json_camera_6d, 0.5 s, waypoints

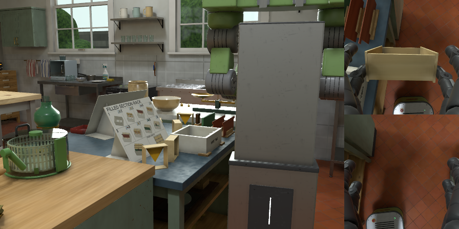R 794 -181 1674, 20 71 67, 93 7 -35, 126, tips 18 -74 147, 18 74 147, -18 74 147, -18 -74 147. L 431 -121 1843, 18 71 68, 95 7 -32, 125, tips 18 71 147, 18 -71 146, -18 -59 149, -18 59 149. Base. Camera 520, 0 -98 -18
{"right": {"position": [0.794, -0.181, 1.674], "rotation": [0.296, -0.701, 0.649, 0.933, 0.067, -0.353], "gripper": 0.126, "thumb": [0.018, -0.074, 0.147], "index": [0.018, 0.074, 0.147], "middle": [-0.018, 0.074, 0.147], "ring": [-0.018, -0.074, 0.147]}, "left": {"position": [0.431, -0.121, 1.843], "rotation": [0.274, -0.701, 0.659, 0.945, 0.068, -0.320], "gripper": 0.125, "thumb": [0.018, 0.071, 0.147], "index": [0.018, -0.071, 0.146], "middle": [-0.018, -0.059, 0.149], "ring": [-0.018, 0.059, 0.149]}, "base": [0.000, 0.000, 0.000]}

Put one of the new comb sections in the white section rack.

{"right": {"position": [0.794, -0.181, 1.674], "rotation": [0.296, -0.701, 0.649, 0.933, 0.067, -0.352], "gripper": 0.126, "thumb": [0.018, -0.074, 0.147], "index": [0.018, 0.074, 0.147], "middle": [-0.018, 0.074, 0.147], "ring": [-0.018, -0.074, 0.147]}, "left": {"position": [0.446, -0.119, 1.845], "rotation": [0.293, -0.702, 0.649, 0.935, 0.068, -0.349], "gripper": 0.126, "thumb": [0.018, 0.071, 0.147], "index": [0.018, -0.071, 0.146], "middle": [-0.018, -0.039, 0.151], "ring": [-0.018, 0.039, 0.151]}, "base": [0.000, 0.000, 0.000]}
